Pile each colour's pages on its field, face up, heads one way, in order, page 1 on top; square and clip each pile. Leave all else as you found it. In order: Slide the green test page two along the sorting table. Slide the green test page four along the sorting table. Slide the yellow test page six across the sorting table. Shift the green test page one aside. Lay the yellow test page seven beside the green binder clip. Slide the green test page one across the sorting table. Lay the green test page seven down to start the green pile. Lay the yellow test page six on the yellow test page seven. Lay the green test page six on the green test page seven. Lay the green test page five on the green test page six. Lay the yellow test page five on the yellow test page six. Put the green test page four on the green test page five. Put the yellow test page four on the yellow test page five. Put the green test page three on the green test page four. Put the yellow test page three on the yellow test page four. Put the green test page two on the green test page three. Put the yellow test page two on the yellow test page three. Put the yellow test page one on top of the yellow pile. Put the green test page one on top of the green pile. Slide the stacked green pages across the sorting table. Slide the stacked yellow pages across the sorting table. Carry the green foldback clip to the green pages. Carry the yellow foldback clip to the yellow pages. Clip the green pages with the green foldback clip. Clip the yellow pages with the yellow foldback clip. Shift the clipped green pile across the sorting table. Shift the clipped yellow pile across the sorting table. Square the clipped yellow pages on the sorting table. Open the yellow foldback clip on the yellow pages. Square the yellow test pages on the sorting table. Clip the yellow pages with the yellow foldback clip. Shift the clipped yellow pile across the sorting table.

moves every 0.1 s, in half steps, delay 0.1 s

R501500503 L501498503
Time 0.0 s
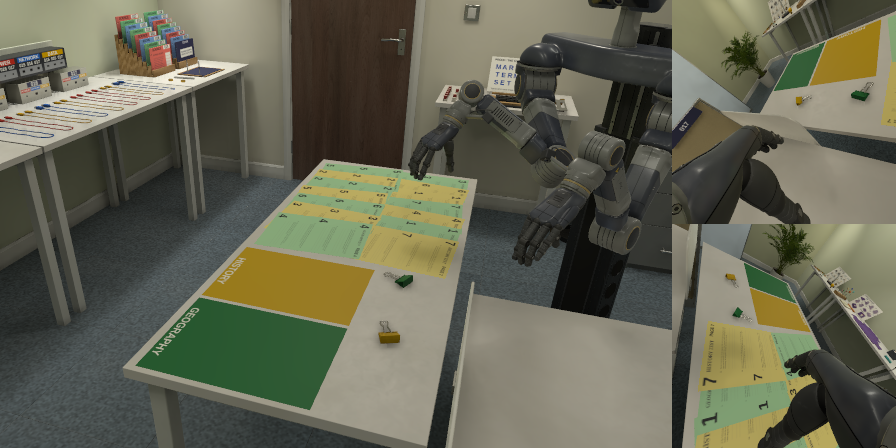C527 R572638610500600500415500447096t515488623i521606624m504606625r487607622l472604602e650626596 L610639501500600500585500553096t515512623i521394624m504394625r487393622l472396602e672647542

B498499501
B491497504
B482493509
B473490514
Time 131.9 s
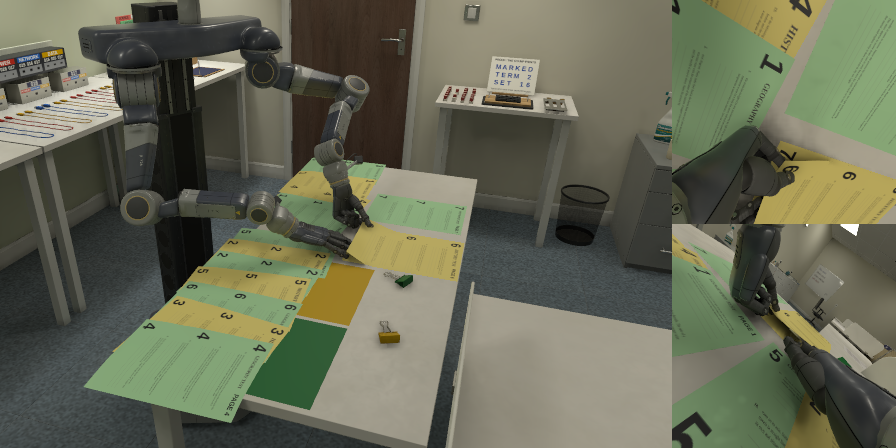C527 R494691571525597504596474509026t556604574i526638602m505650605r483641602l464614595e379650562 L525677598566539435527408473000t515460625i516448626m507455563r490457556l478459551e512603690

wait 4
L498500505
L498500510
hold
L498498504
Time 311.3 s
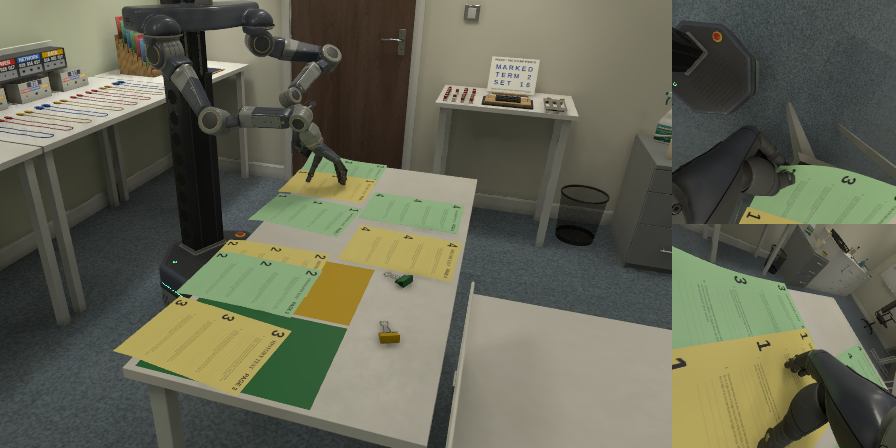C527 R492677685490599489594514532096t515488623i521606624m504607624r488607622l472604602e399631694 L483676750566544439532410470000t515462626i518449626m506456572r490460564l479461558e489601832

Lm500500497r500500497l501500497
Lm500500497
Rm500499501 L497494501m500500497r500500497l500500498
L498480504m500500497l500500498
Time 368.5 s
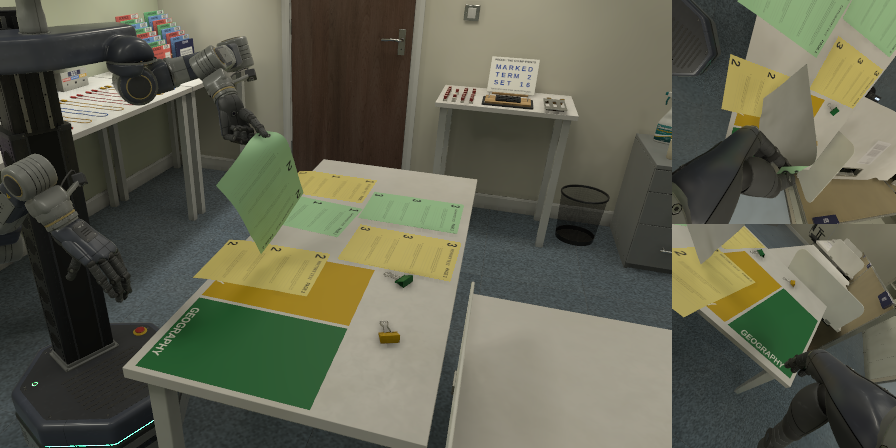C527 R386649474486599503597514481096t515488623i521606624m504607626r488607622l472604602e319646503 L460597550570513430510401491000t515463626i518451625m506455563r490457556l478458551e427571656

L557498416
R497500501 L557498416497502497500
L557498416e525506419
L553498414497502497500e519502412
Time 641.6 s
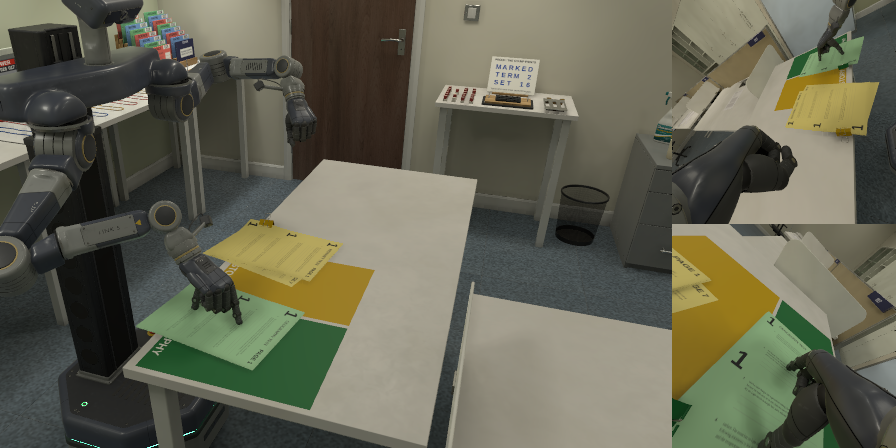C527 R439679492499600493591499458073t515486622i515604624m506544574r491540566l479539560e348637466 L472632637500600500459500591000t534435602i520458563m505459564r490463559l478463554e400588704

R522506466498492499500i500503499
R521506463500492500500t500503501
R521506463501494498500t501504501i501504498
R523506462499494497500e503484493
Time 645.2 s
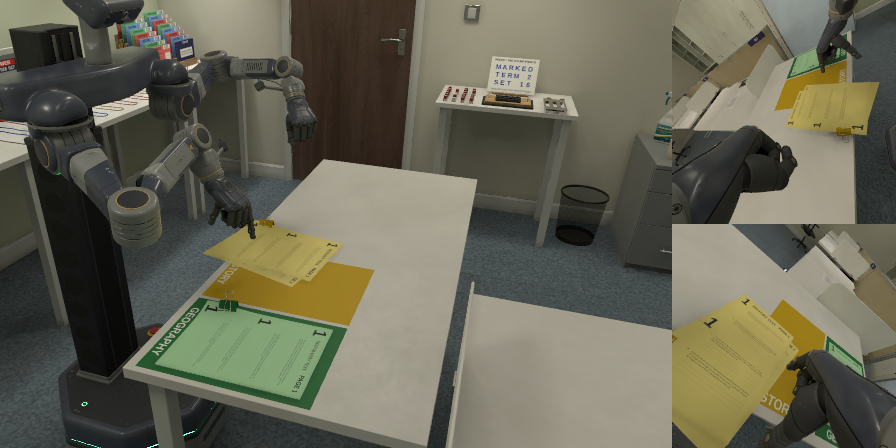C527 R438657551487599504594514468072t515488623i515605624m506544574r491540566l479539560e406616481 L472632637500600500459500591000t534435602i520458563m505459564r490463559l478463554e400588704

hold
hold
hold
hold
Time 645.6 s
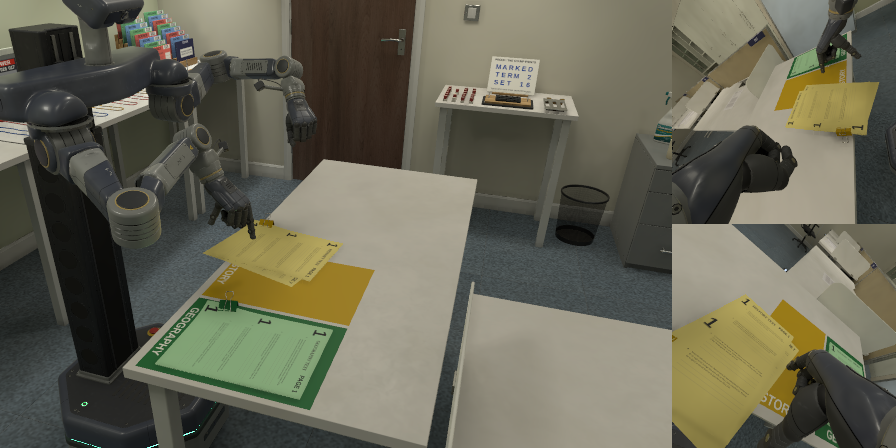C527 R438657550487599504594514468072t515488623i515605624m506544574r491540566l479539560e406616481 L472632637500600500459500591000t534435602i520458563m505459564r490463559l478463554e400588704

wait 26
Lt500501501i500501503
Lt500516514i500500521m500500512r500501503l501500501
Lt496549524i503469550m500483538r499496528l501503511
Lt488583513i504424545m499445550r497464554l498487541
Lt483582494i503415521m499416531r495419546l493444548
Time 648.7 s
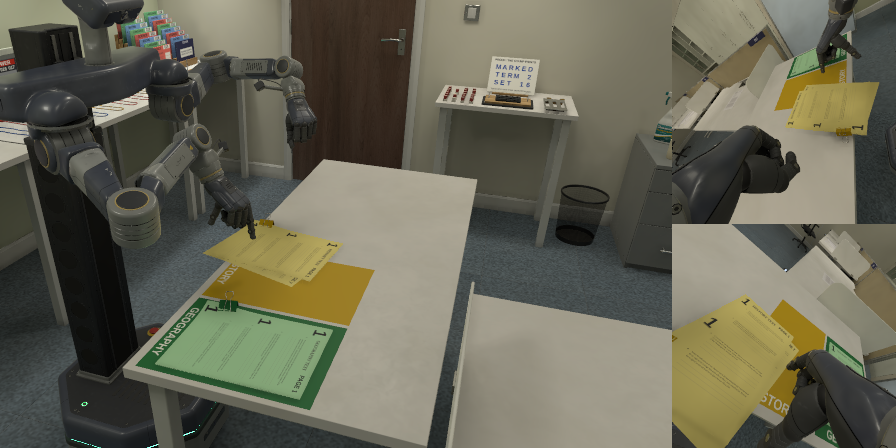C527 R438657550487599504594514468072t515488623i515605624m506544574r491540566l479539560e406616481 L472632637500600500459500591000t534451616i521457588m505459578r490464566l478464557e400588704

Lt485557483i498440494m499426507r499415519l489412518
Lt493526484i497476489l493425489
Lt498509492m500485494r502479492
Lt502503497m500496498r500490494l501490490
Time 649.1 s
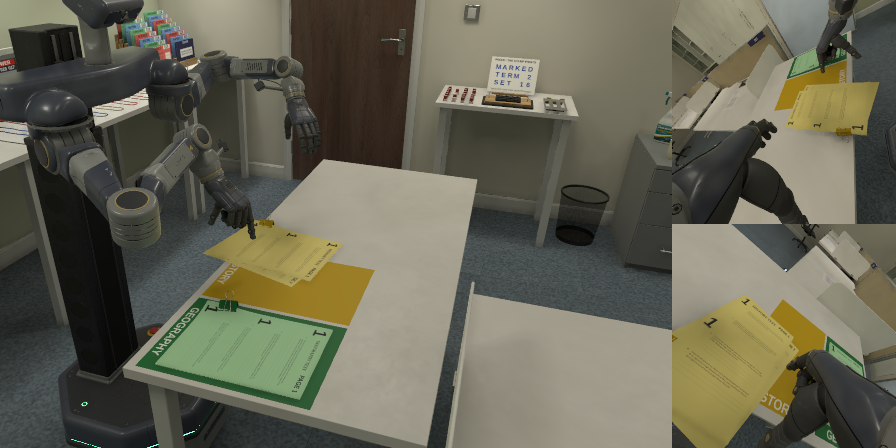C527 R438657550487599504594514468072t515488623i515605624m506544574r491540566l479539560e406616481 L472632637500600500459500591096t517534610i522373608m504374610r487379610l469385595e400588704

R500500500 Li500499500
R522514520498502495500 Ll500497496
R551530549493506490500 Lt496500499
R566540564490506489500e559504583 Lt496500499
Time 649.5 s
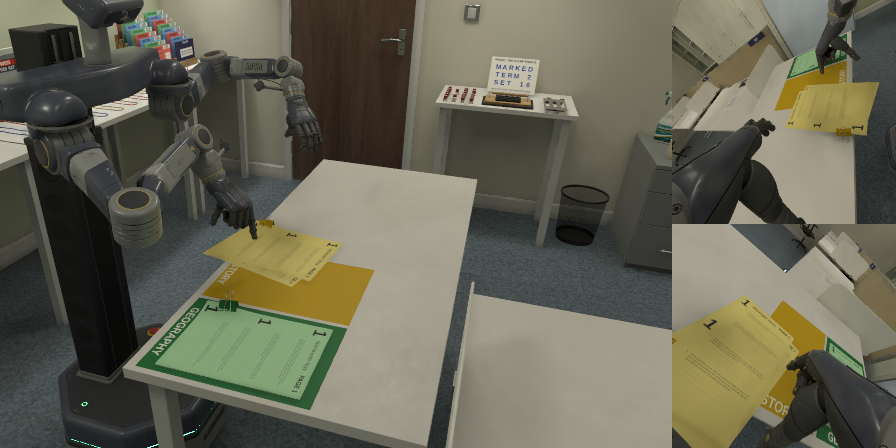C527 R440658552488599504594513467072t515488623i515605624m506544574r491540566l479539560e407617483 L472632637500600500459500591096t519537607i521370607m504370608r487370604l470376584e400588704

R569542567488506488500e555500583 Ll500499499
R563544561490506489500e543504580
R554546552491506490500e531510573
R536548533495504491500e517514551
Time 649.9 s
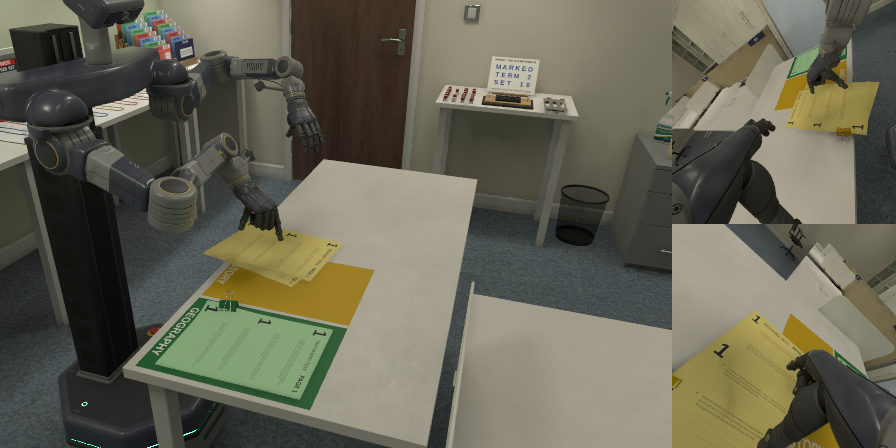C527 R455668566495600496593503462072t515488623i515605624m506544574r491540566l479539560e419618501 L472632637500600500459500591096t515536607i521370607m504370608r487369604l469375583e400588704

R517550516
R505540504
R499526497
R500512491
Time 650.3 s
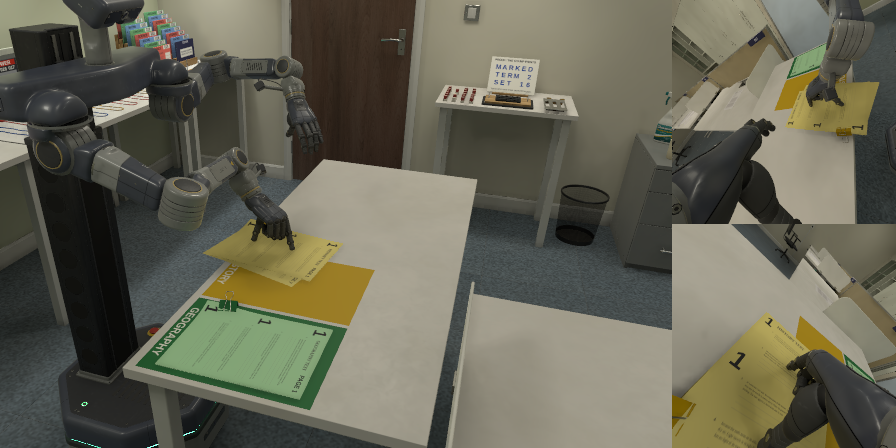C527 R461678571499600493592499461072t515488623i515605624m506544574r491540566l479539560e421622508 L472632637500600500459500591096t515536606i521370607m504370608r487369604l469375583e400588704

R500506480
R500506470
R501506463t499503501
R503506460498500499500
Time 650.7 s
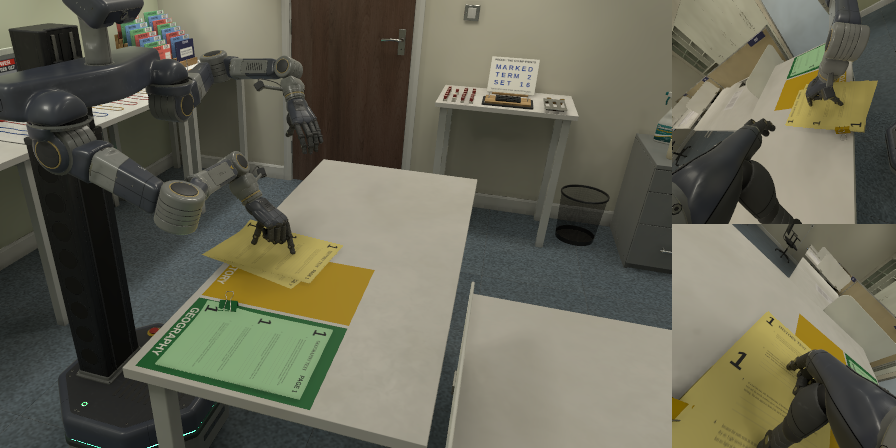C527 R461679568499600494592499461074t516486622i515604624m506544574r491540566l479539560e419622505 L472632637500600500459500591096t515536606i521370607m504370608r487369604l469375583e400588704

R503506458t499504501i500502499e488494468
R503506458e486494468
R503506458i500503499e484496467
R502506457t500505502e483496469
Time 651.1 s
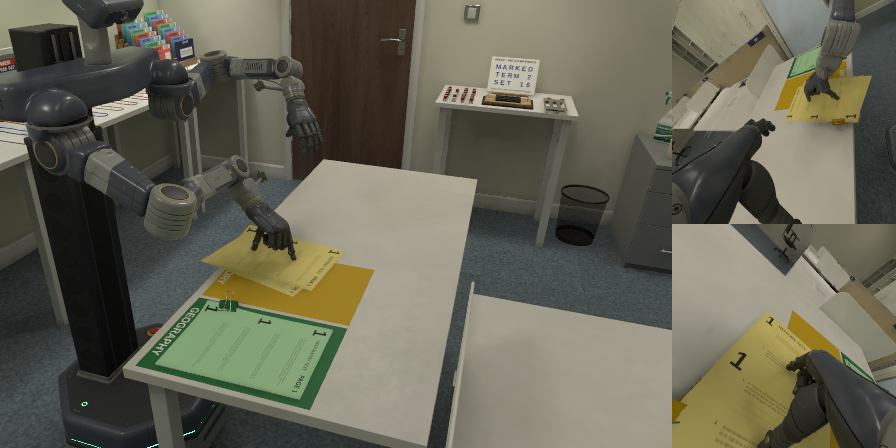C527 R463679560499600494592499461073t515486622i515604624m506544574r491540566l479539560e417621498 L472632637500600500459500591096t515536606i521370607m504370608r487369604l469375583e400588704

R502504455i500503499
R504504456t500506502
R503504460
R500504465t500506502
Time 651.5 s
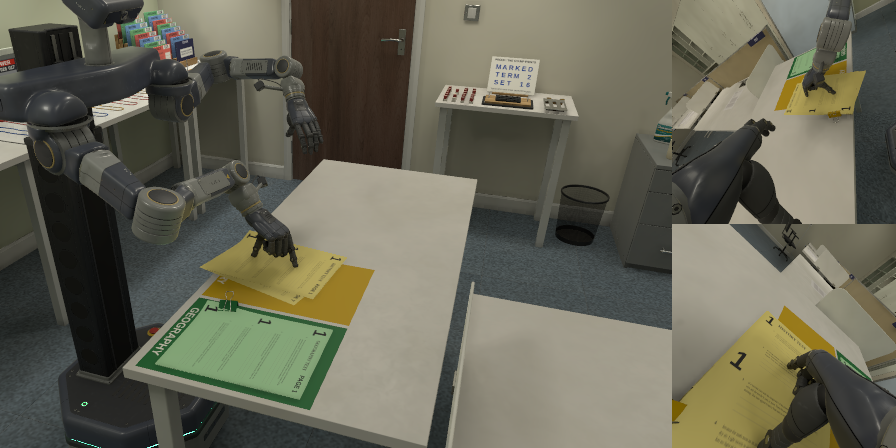C527 R464679551498600494592499461074t515486622i515607623m506544574r491540566l479539560e413620491 L472632637500600500459500591096t515536606i521370607m504370608r487369604l469375583e400588704

R500504470t500506502
R500500480t500506502
R500494491t500506502
R499486497i500499500
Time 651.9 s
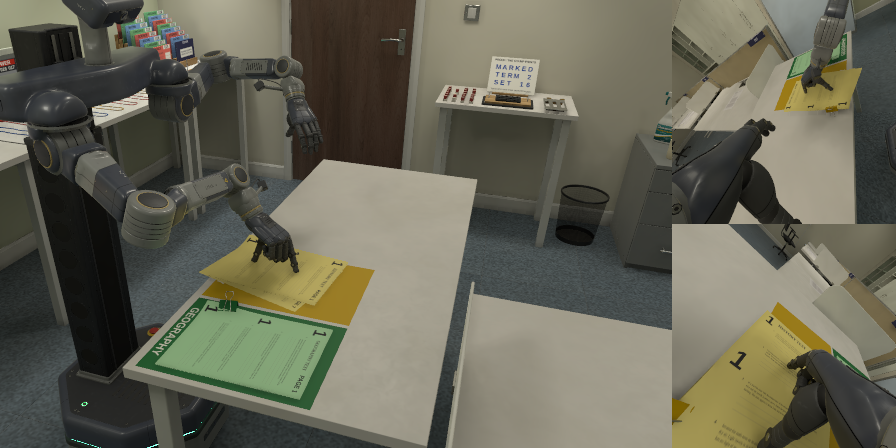C527 R465679546498600494592499461073t515488623i515607623m506544574r491540566l479539560e410620487 L472632637500600500459500591096t515536606i521370607m504370608r487369604l469375583e400588704

R498478499e503484497
R496466498t500498499i500499500e505476498
R494458499t500496499 L497500497
R463462499503500503500 L494516469500488500500
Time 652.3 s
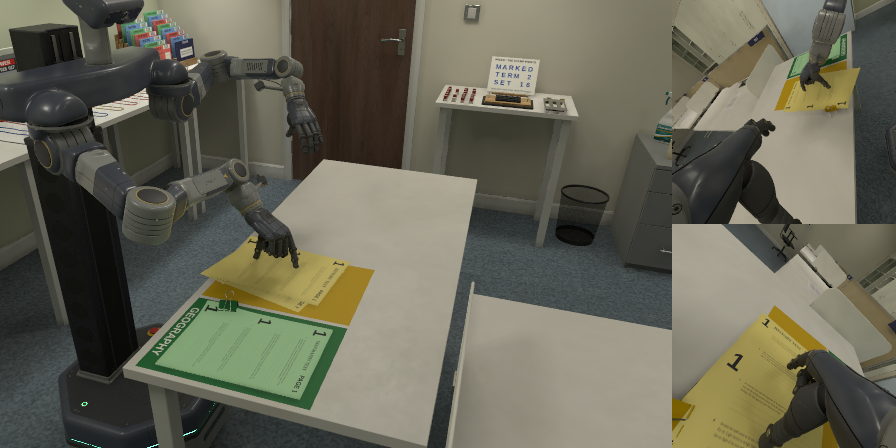C527 R465675545499600493592498461068t515492624i515606623m506544574r491540566l479539560e410617486 L472632637500600500459500591096t515536606i521370607m504370608r487369604l469375583e400588704

R422474498506500507500t500497499 L488538433503472499500
R400480498508500508500e474502471 L485548415503464497500e528474486
R396482498509500510500e475502473 L486550413502462496500e546480481
R398482499509500510500e475506478 L486550413501462498500e566496474
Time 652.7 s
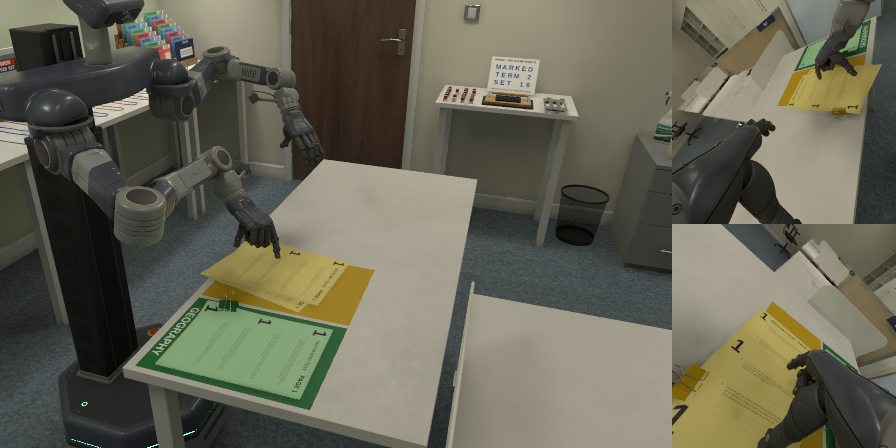C527 R451668546495600497592503461072t515488623i515606623m506544574r491540566l479539560e407616482 L471639626500600501444499583096t515536606i521370607m504370608r487369604l469375583e403584703

R399482501509500510500e480496480 L486550413501462498500e585508466
R399482501507500510500e491464481 L488550414501462498500e599508450
R397482500506502511500e499436482 L488548414501462498500
R397486500508502512500e499434488 L488548414502462496500
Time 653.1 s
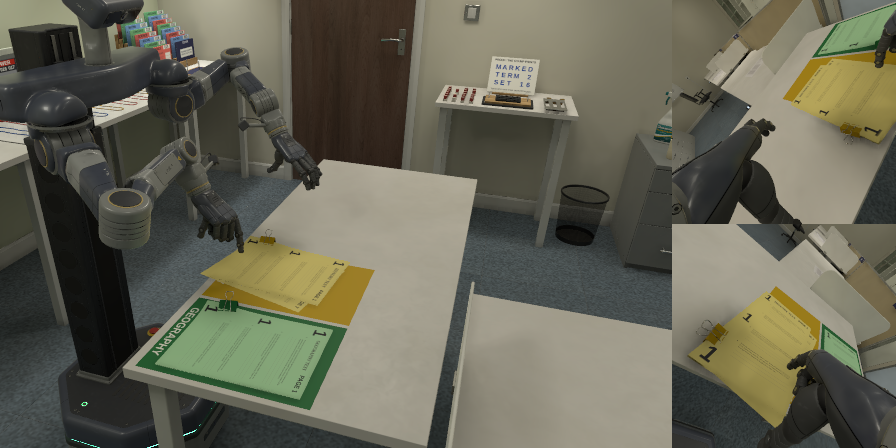C527 R428664546489599503592512461072t515488623i515606623m506544574r491540566l479539560e403613477 L468651607500600503423498564096t515536606i521370607m504370608r487369604l469375583e421584695

R401492502509500510500e498442495 L488548414500462496500
R410520511505500509500e518480514 L488548414500462496500
R424548519e538526539 L488548414501462498500
R453542517e532530532 L488550414501464498500
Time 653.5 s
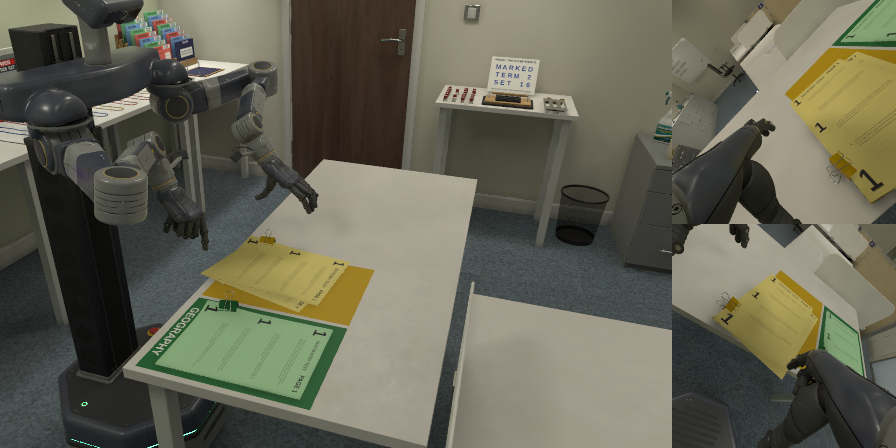C527 R407664547482598508590520462072t515488623i515606623m506544574r491540566l479539560e404603477 L466662588501600504408500539096t515536606i521370607m504370608r487369604l469375583e445592673

L487550416501464498500
R496502500 L489532445501476498500
L494510480
R497498503 L496500498
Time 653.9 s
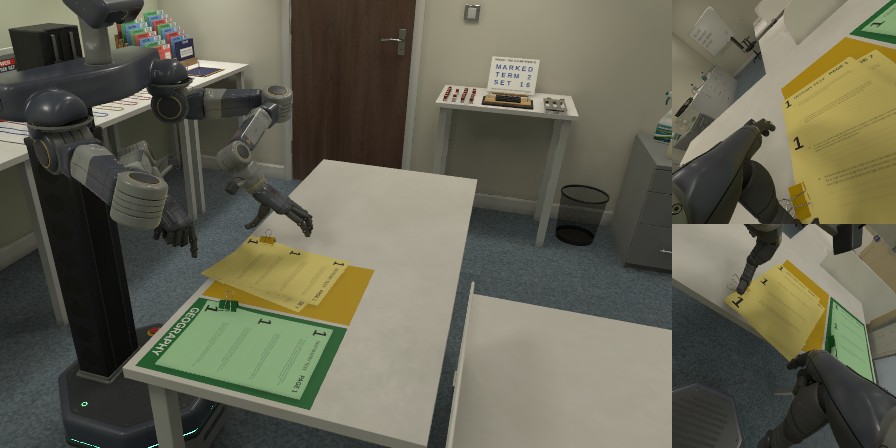C527 R401669549481598508590521461072t515488623i515606623m506544574r491540566l479539560e409607482 L464672571501600505401500516096t515536606i521370607m504370608r487369604l469375583e456603647

L497498503500500500500
hold
hold
hold
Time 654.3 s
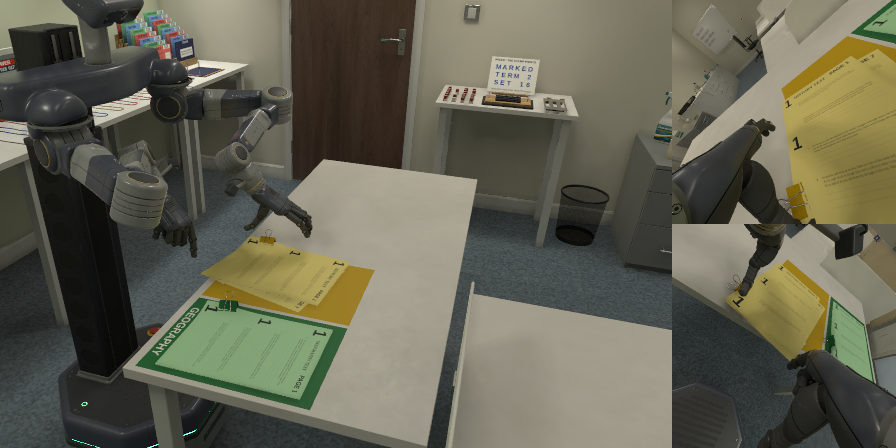C527 R401669549481598508590521462072t515488623i515606623m506544574r491540566l479539560e409607482 L464672571501600505401500515096t515536606i521370607m504370608r487369604l469375583e456603646

hold
hold
hold
R499500502
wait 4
R501522498500498500500 L500528496500496500500
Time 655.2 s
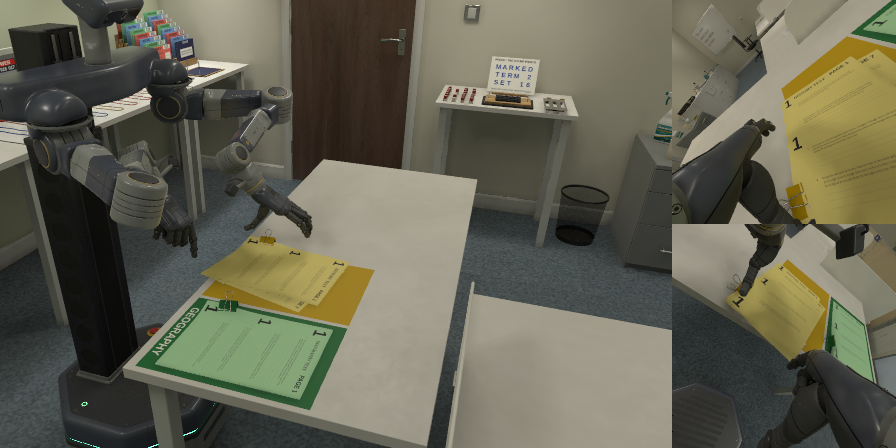C527 R401669549481598508590521462072t515488623i515606623m506544574r491540566l479539560e409607482 L464672571501600505401500515096t515536606i521370607m504370608r487369604l469375583e456603646

R503544493500496500500 L499554493500494500500
R504550491 L498550495
R504542491501496498500e488502488 L498532499499498497500
R508524492 L497520501
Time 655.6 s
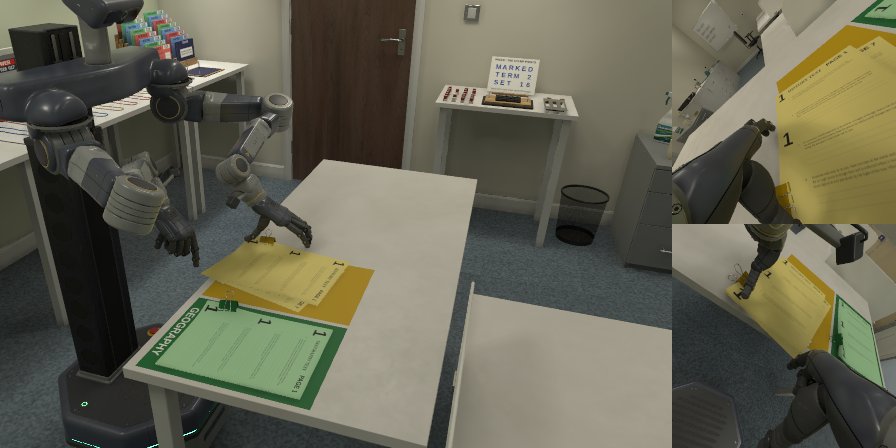C527 R402677548481598508591521463072t515488623i515606623m506544574r491540566l479539560e406609480 L464680570501600506401500512096t515536606i521370607m504370608r487369604l469375583e456609644

R511508494500500500500 L497516501
R508500497
L499506502
R504500500
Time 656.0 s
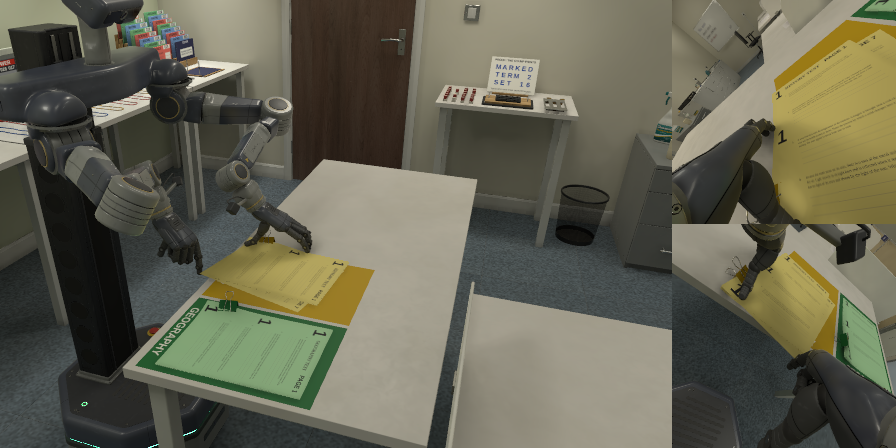C527 R404680546481598508591521464072t515488623i515606623m506544574r491540566l479539560e405608478 L464683570501600505401500512096t515537606i521370607m504370608r487369604l469375583e456611644

R507500499
R508498497 Lt501499501
R509498495 Li500501500
R511500496
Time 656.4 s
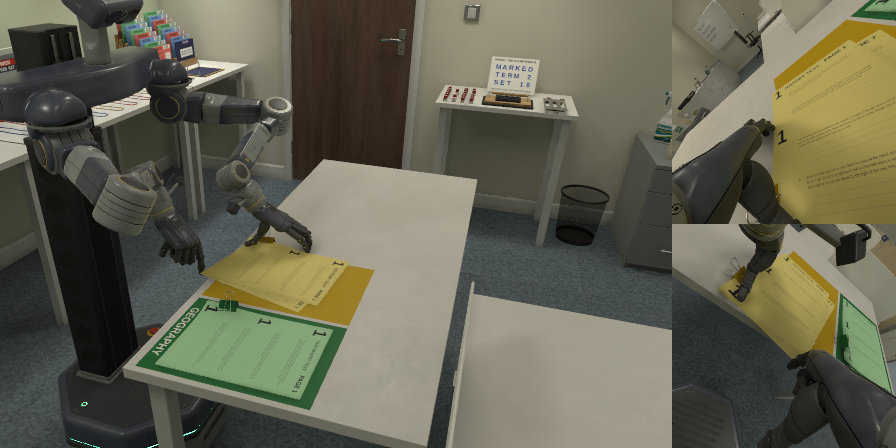C527 R406680546481598508591521464072t515488623i515606623m506544574r491540566l479539560e404607477 L464683570501600505401500512096t515537606i521370607m504370608r487369604l469375583e456611644

R508500497
hold
R502498501
Li500501501
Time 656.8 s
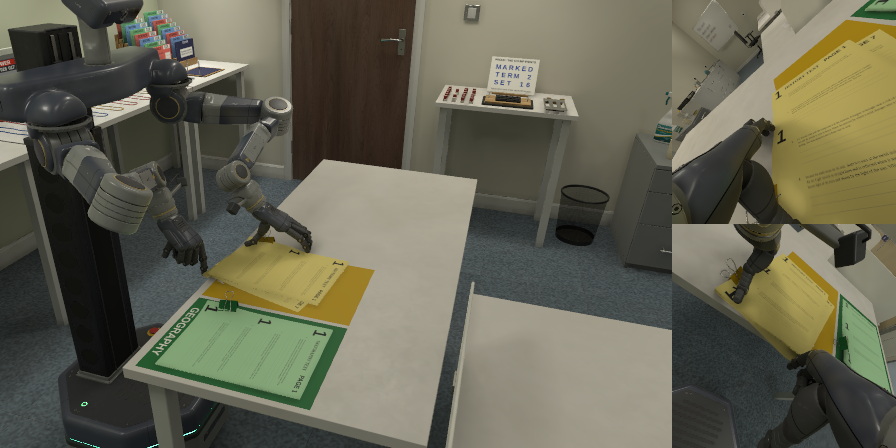C527 R407680545481598508591521464072t515488623i515606623m506544574r491540566l479539560e403606476 L464683570501600505401500512096t515537605i521370606m504369608r487369604l469375583e456611644

Lt501498502
hold
hold
hold
Lt502498502i500501501
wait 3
Lt502498503
hold
Lt502497503i500501502
hold
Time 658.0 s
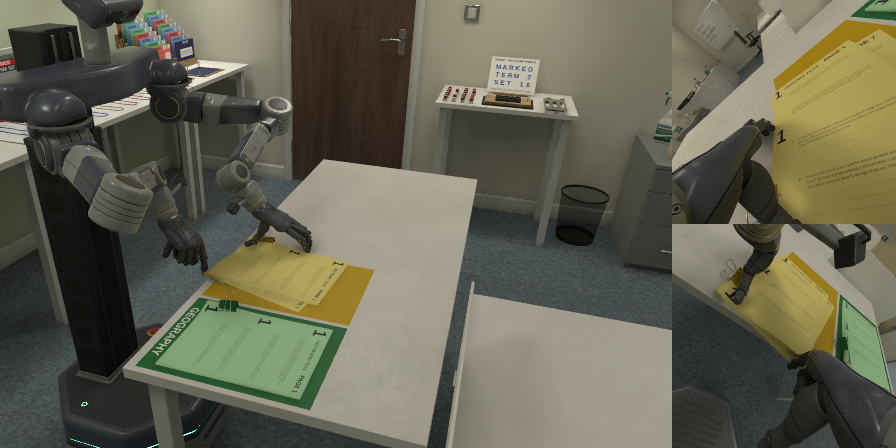C527 R407680545481598508591521464072t515488623i515606623m506544574r491540566l479539560e403606476 L464683570501600505401500512096t515537606i521370607m504370608r487369604l469375583e456611644

hold
Li501502501
hold
hold
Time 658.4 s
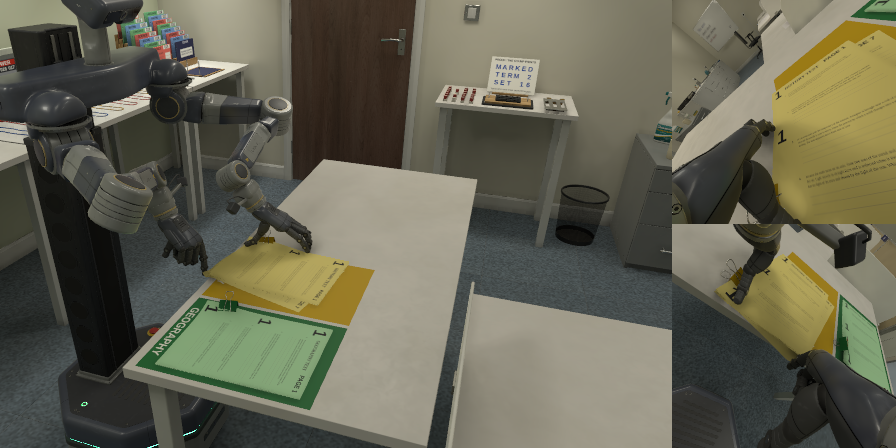C527 R407680545481598508591521464072t515488623i515606623m506544574r491540566l479539560e403606476 L464683570501600505401500512096t515537606i521370608m504370608r487369604l469375583e456611644

hold
hold
Li500502501
hold
Lt501497503
hold
hold
hold
hold
Lt501496503
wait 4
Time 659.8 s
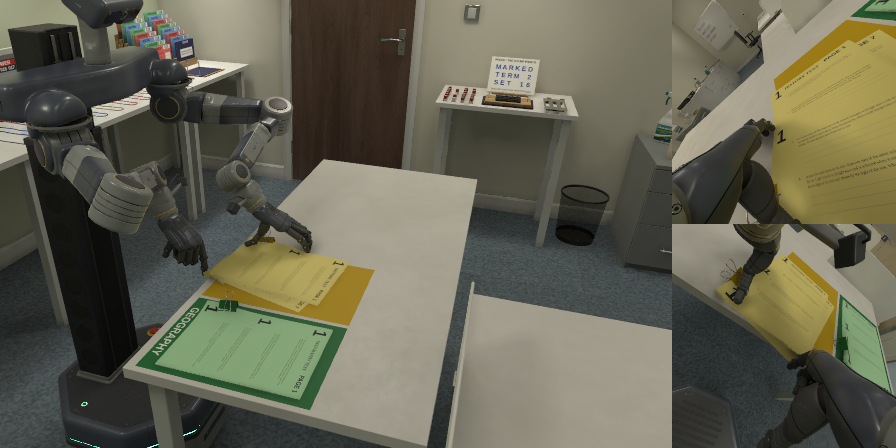C527 R407680545481598508591521464072t515488623i515606623m506544574r491540566l479539560e403606476 L464683570501600505401500512096t515537606i521370607m504370608r487369604l469375583e456611644

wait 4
Li501502501
hold
hold
hold
Li500502501
hold
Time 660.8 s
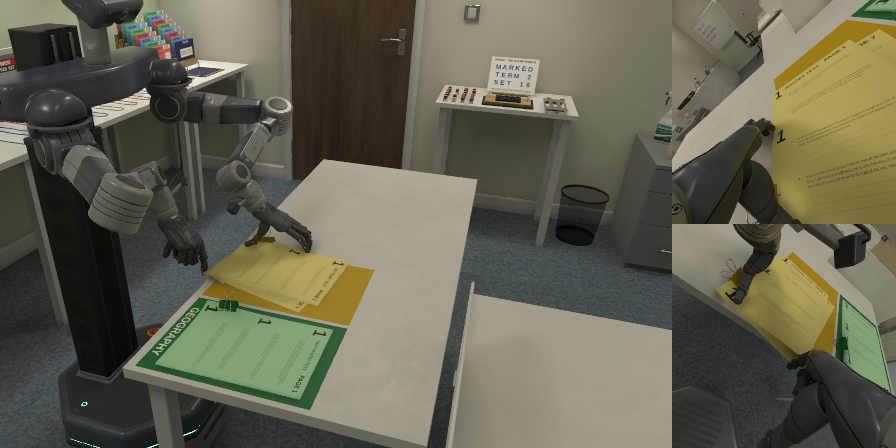C527 R407680545481598508591521464072t515488623i515606623m506544574r491540566l479539560e403606476 L464683570501600505401500512096t515537606i521370607m504370608r487369604l469375583e456611644

hold
hold
hold
Li500501502
hold
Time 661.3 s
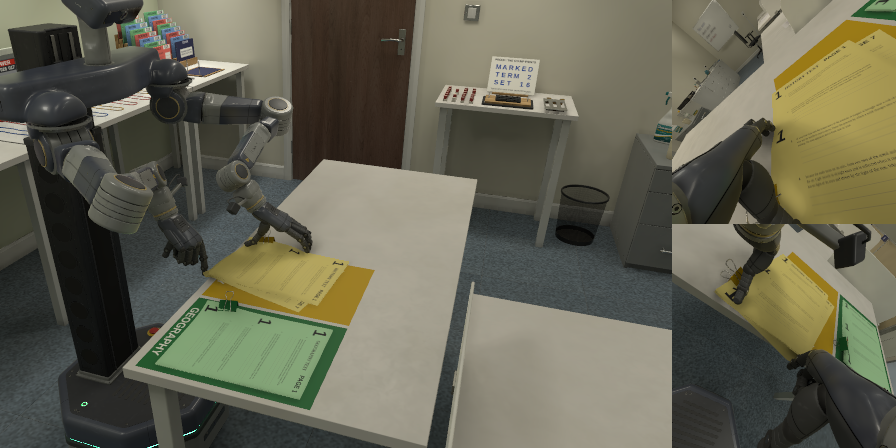C527 R407680545481598508591521464072t515488623i515606623m506544574r491540566l479539560e403606476 L464683570501600505401500512096t515537606i521371607m504370608r487369604l469375583e456611644

hold
hold
hold
R484498506
R474492510 Li500502501
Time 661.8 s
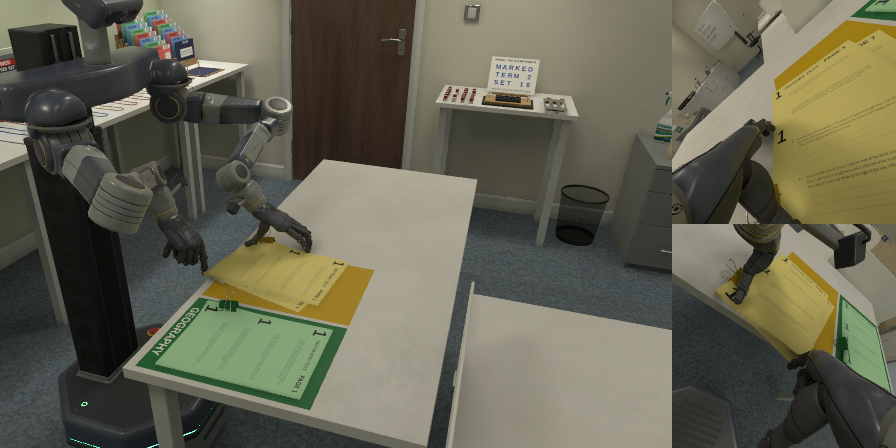C527 R407680545481598508591521464072t515488623i515606623m506544574r491540566l479539560e403606476 L464683570501600505401500512096t515537606i521370607m504370608r487369604l469375583e456611644

R477472507e509494509
R486450502e503476499
R498432495e489460486
R512424488e471450472 Le502494496
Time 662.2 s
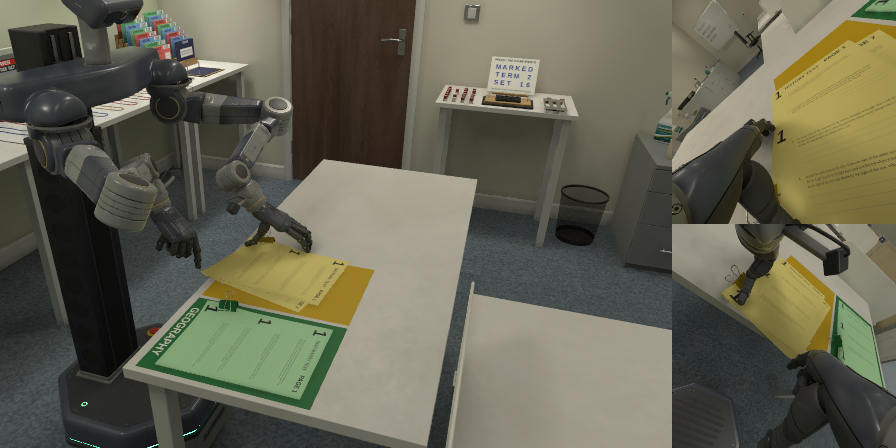C527 R403674546481598508591521464072t515488623i515606623m506544574r491540566l479539560e404605477 L464683570501600505401500512096t515537606i521370607m504370608r487369604l469375583e456611644

R537440475
R562462464
R581482455 Li500502501
R593494449e439486464
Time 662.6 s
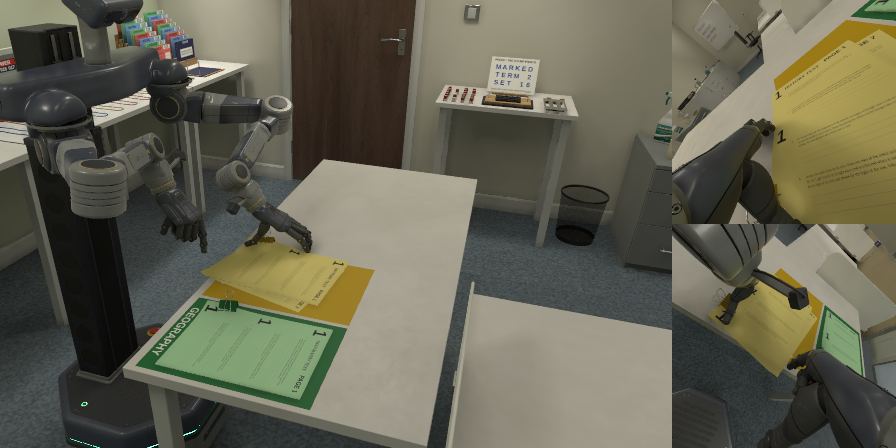C527 R411661541481598508591521464072t515488623i515606623m506544574r491540566l479539560e394596469 L464683570501600505401500512096t515537606i521370607m504370608r487369604l469375583e456610643

R596496446e456490476
R598496447e472498483
R598498447e491498496
R595500448e502504501
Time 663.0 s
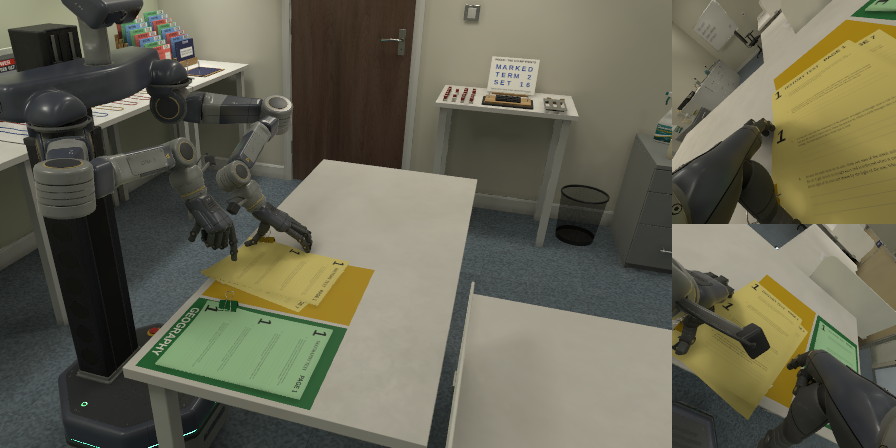C527 R433660529480598508591521464072t515488623i515606623m506544574r491540566l479539560e385594464 L464683570501600505401500512096t515537606i521370607m504370608r487369604l469375583e456610643

R587504451e506510501
R579514454e510514502
R569528458e516518507
R558536462
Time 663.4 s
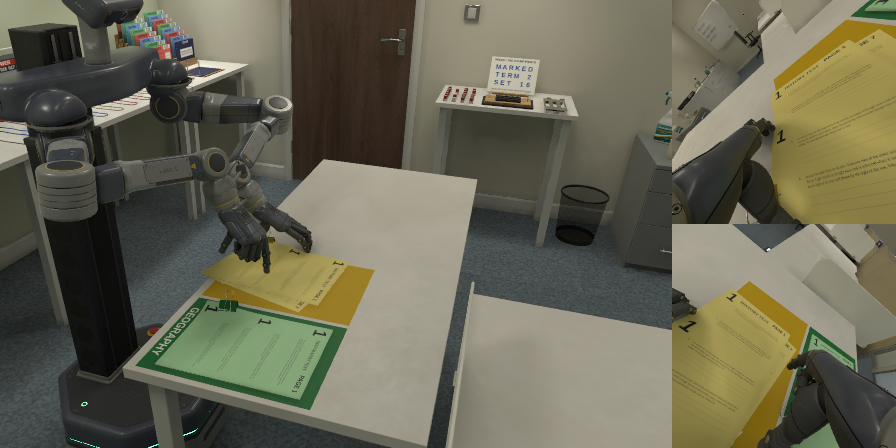C527 R453661518480598508591521464072t515488623i515606623m506544574r491540566l479539560e386596464 L464683570501600505401500512096t515537605i521370607m504370608r487369604l469375583e456610643

R552542466
R545542467
R526526481 Lt501495504
hold
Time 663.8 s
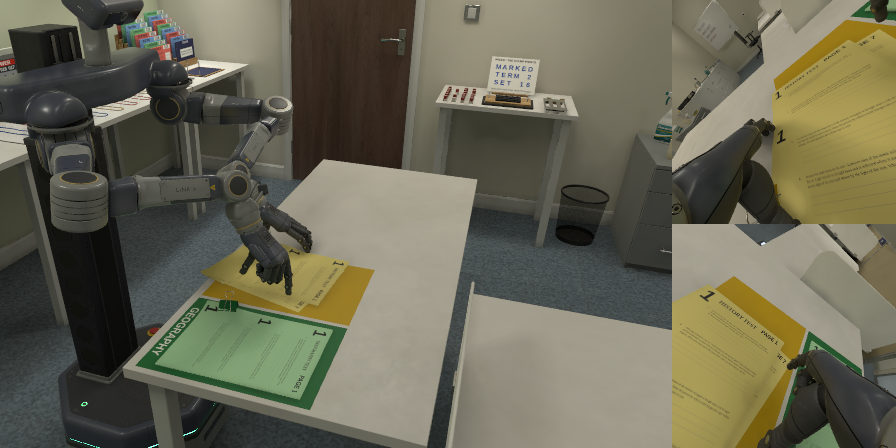C527 R465670509480598508591521464072t515488623i515606623m506544574r491540566l479539560e389602466 L464683570501600505401500512096t515537606i521370607m504370608r487369604l469375583e456610643

Li500502502
hold
hold
hold
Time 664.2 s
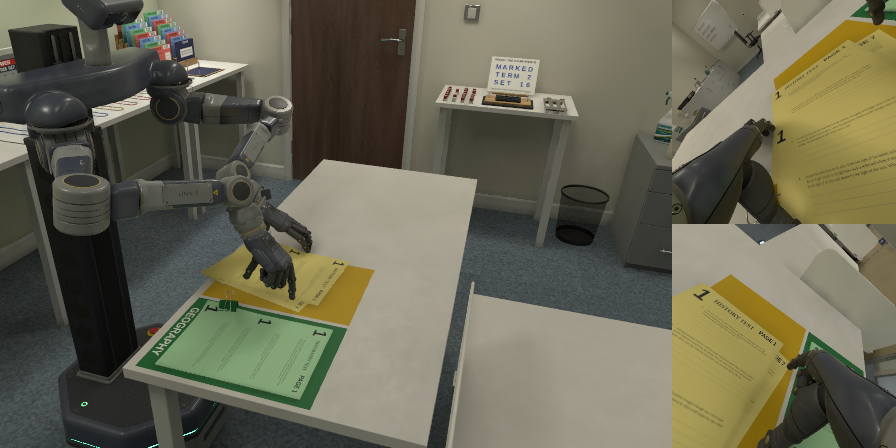C527 R466671509481598507591521464072t515488623i515606623m506544574r491540566l479539560e389603466 L464683570501600505401500512096t515537606i521370607m504370608r487369604l469375583e456610643

hold
Lt501496503
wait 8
Li501502501
Lt501497503
hold
hold
hold
hold
hold
Li500502502
hold
hold
hold
hold
hold
R502512496
R503524493
R502524495e500506500
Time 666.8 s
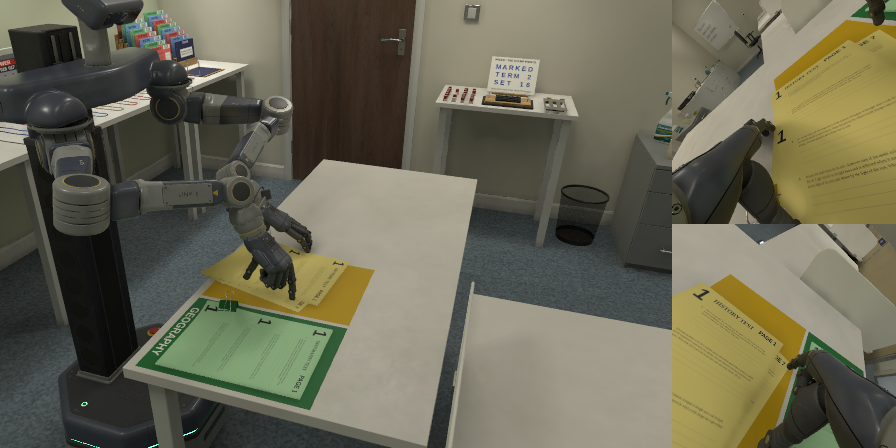C527 R466672508481598507591521464072t515488623i515606623m506544574r491540566l479539560e389603466 L464683570501600505401500512096t515537606i521370607m504370608r487369604l469375583e456610643

R502516496
R500512500
R501512503 Li500502501
R505506504
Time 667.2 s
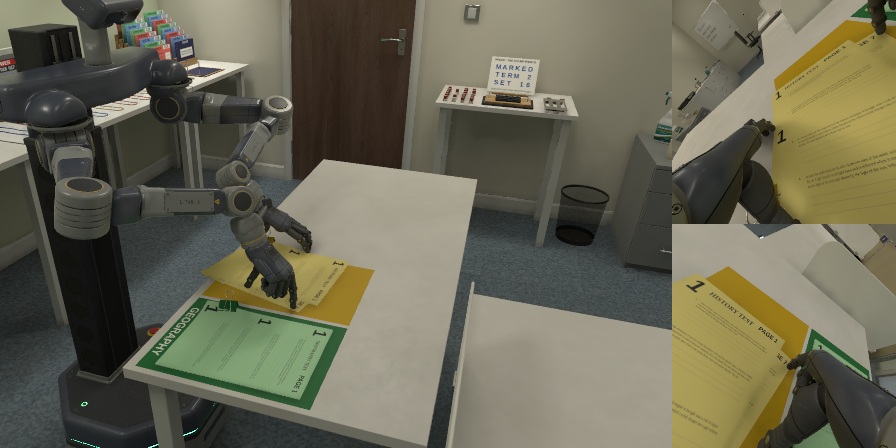C527 R467677507481598507591521464072t515488623i515606623m506544574r491540566l479539560e390605466 L464683570501600505401500512096t515537606i521370607m504370608r487369604l469375583e456610643

R508506506502500501500
R510506507
R509506509
R511506509i502502499
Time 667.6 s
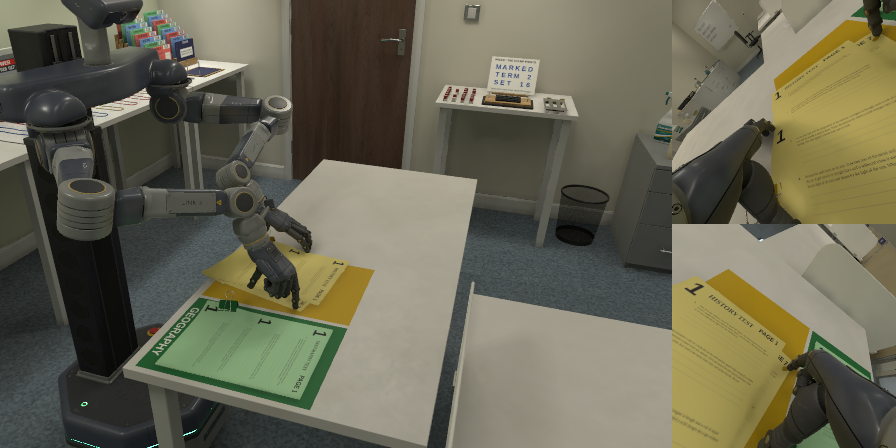C527 R468677508482598508591520464071t515488623i514604624m506544574r491540566l479539560e391605467 L464683570501600505401500512096t515537606i521371607m504370608r487369604l469375583e456610643

R509506509
R504504506i503503499
R500504504i503501500
Ri503498501
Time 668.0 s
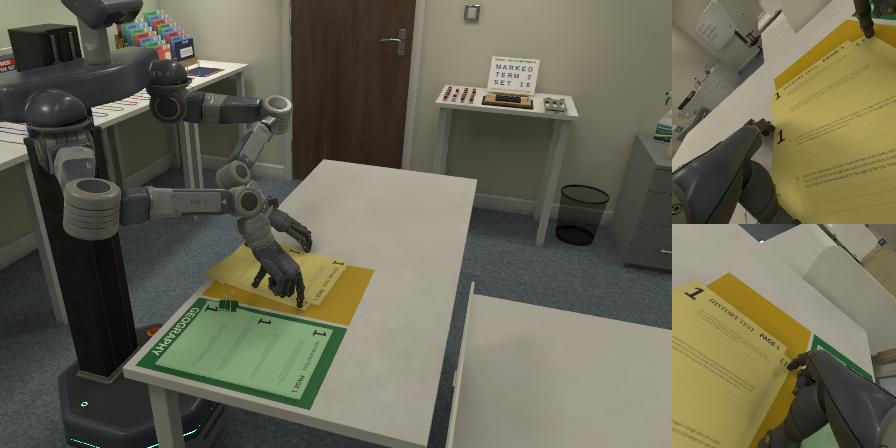C527 R471677509482598508591519464072t515488623i514605623m506544574r491540566l479539560e393606468 L464683570501600505401500512096t515537606i521371607m504370608r487369604l469375583e456610643

Ri502496502 Li501501501
Ri502494502
Ri502493503 Lt500496503
Ri502491503
Ri502491503
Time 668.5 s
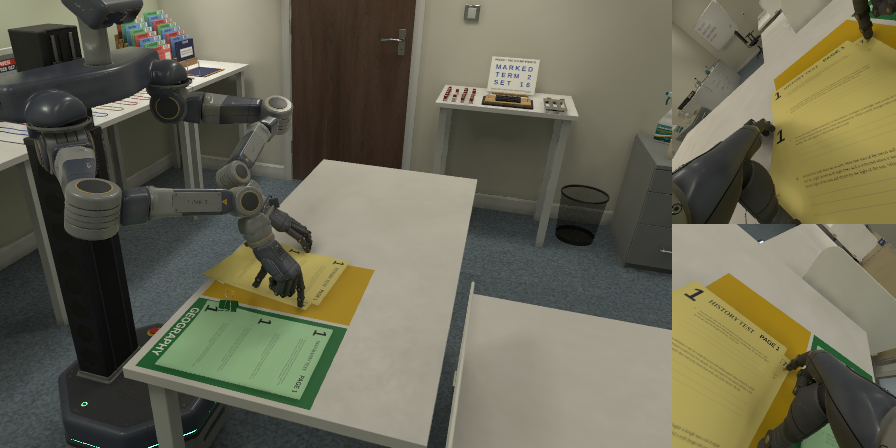C527 R471677509482598508591519464071t515488623i516603624m506544574r491540566l479539560e393606468 L464683570501600505401500512096t515537606i521371607m504370608r487369604l469375583e456610643

Ri502491502 Li502501500
Ri501492502
hold
hold
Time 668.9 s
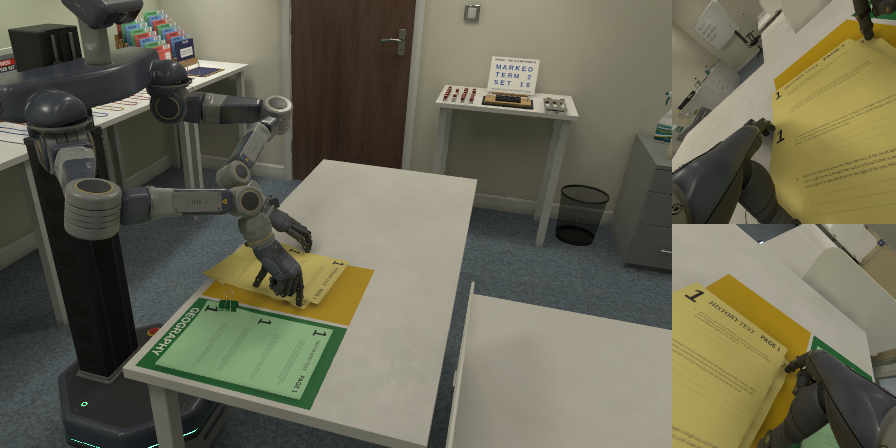C527 R471677509483598508591519464068t515488623i516598626m506544574r491540566l479539560e393606468 L464683570501600505401500512096t515537606i521371607m504370608r487369604l469375583e456610643

hold
Ri500495501
hold
Li500500501
Ri500496500
hold
Ri500497500 Lt500497503
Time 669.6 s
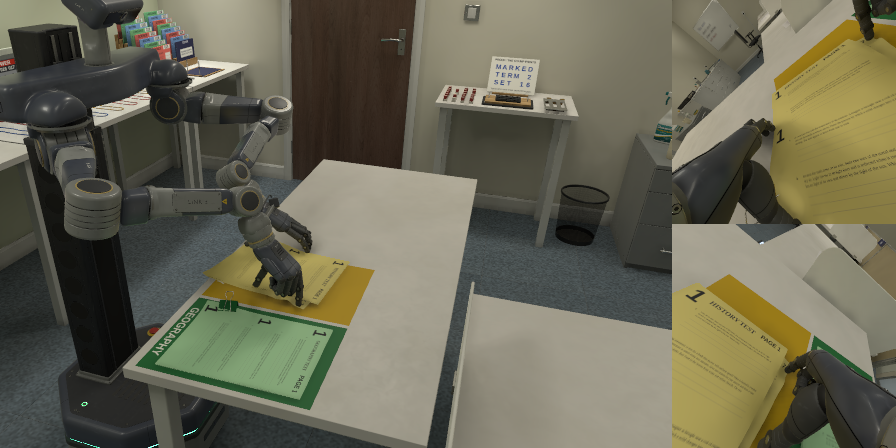C527 R471677509483598508591519464068t515488623i516598626m506544574r491540566l479539560e393606468 L464683570501600505401500512096t515536606i521370607m504370608r487369604l469375583e456610643

hold
Ri500496501
Ri500495501
Ri500494501
Ri500494502
Ri500493502
hold
Ri501494501
